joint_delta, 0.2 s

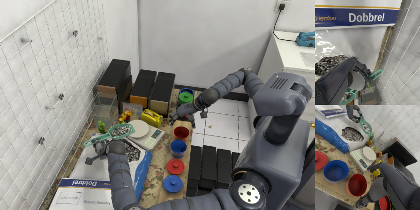R joints 75 58 -75 137 54 -78 60, 437 -151 111, 0 -1 -100, 95 33 0, 96, tips 15 -9 124, 23 103 125, 6 103 125, -10 40 66, -21 39 59. L joints 92 46 -102 92 -116 37 34, 714 178 141, 89 -44 -10, 7 -7 99, 0, tips 16 -38 124, 23 -53 125, 4 -51 126, -12 -49 121, -27 -47 108. Torso joints 515. Base. Camera 125 691 1044, 36 -65 -67, -86 -50 3

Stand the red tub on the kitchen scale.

R498485498502493492510500t500500500i500500500m500500500r500500500l500500500 L500501500500503499499500t501473488i498513494m500507497r501504498l501503499 B500500500
